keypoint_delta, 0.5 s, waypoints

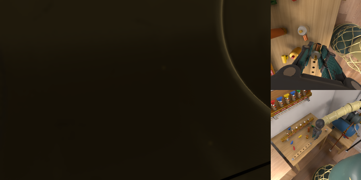R -95 289 475, -10 99 7, -62 -1 -78, 26. Camera 1131, 4 40 91, 100 -9 0

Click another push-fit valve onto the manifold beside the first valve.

R523450615522500487507500533
